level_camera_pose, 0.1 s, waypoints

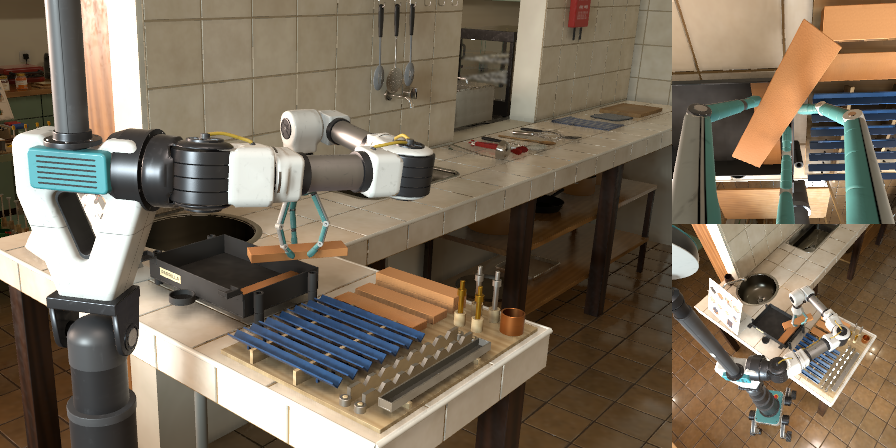R -72 610 1675, 0 100 0, 28 0 -96, 53, tips 0 -45 199, 20 18 198, -20 17 198. Base. Camera 743, 1 31 95, 100 -2 0
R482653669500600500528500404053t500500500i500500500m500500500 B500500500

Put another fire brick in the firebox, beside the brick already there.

R471653671500600500546500411038t500522497i502487499m498487499 B501500500
